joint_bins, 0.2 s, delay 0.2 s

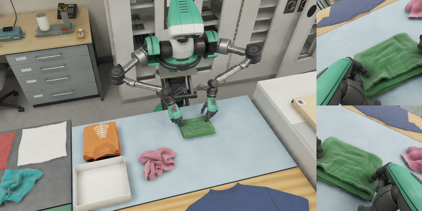R joints 89 58 -88 122 54 -58 75, 501 -93 830, -8 29 -95, 100 7 -6, 36, tips 15 12 124, 15 82 126, 6 43 74, -10 40 66, -22 39 59. L joints 116 48 -116 125 50 -56 104, 492 66 829, -3 -30 -95, -99 -9 6, 37, tips 15 -11 124, 14 -82 125, 6 -43 75, -10 -40 66, -22 -39 59. Torso joints 174. Base. Camera 1553 -416 2077, -69 12 -71, 17 98 -1

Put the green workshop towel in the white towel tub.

128 128 128 127 128 128 128 96 128 128 128 128 128 127 128 128 128 128 128 128 128 128 128 128 128 128 127 128 128 128 96 128 128 128 128 128 128 128 128 128 128 128 128 128 128 128 128 121 128 128
